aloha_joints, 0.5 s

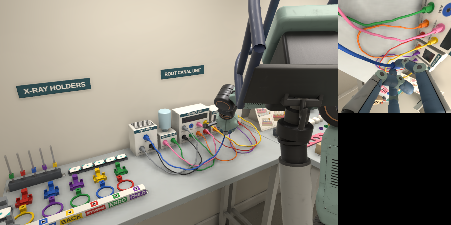R joints -9 -12 106 -39 56 71, 477 -56 115, 42 -42 -80, 58 -56 59, 19, tips 0 28 102, 13 2 145, -11 1 145. Torso joints 20. Base. Camera -197 583 553, 83 -44 -36, -47 -88 -2
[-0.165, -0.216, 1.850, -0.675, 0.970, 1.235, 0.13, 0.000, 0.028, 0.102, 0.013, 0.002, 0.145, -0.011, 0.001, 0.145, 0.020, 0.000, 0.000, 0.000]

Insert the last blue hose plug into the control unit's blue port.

[-0.052, -0.168, 1.742, -0.244, 0.727, 0.374, 0.03, 0.000, 0.028, 0.101, -0.005, -0.001, 0.135, 0.006, -0.002, 0.135, 0.020, 0.000, 0.000, 0.000]
